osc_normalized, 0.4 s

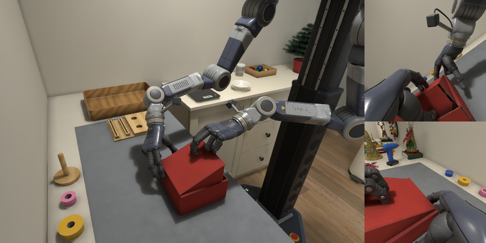R 574 5 54, -31 46 -84, 80 59 3, 96, tips 15 -12 123, 23 104 124, 6 106 125, -10 40 66, -22 39 59. L 486 57 110, 53 -1 -85, -85 2 -53, 50, tips 15 -14 124, 23 -79 125, 7 -79 125, -10 -40 66, -21 -39 60. Base. Camera 812 503 545, -42 -75 -51, -88 48 3

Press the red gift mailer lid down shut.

[0.000, 0.000, 0.000, 0.000, 0.000, 0.000, -1.00, 0.000, 0.000, 0.000, 0.005, -0.027, 0.007, 0.000, 0.000, 0.000, 0.000, 0.000, 0.000, 0.000, 0.000, 0.000, 0.000, 0.000, 0.000, 0.000, 0.000, 0.000, 0.02, 0.000, -0.008, 0.000, 0.007, -0.005, 0.006, 0.000, -0.004, 0.006, 0.000, -0.006, -0.001, 0.000, 0.000, 0.000, 0.000, 0.000, 0.000]
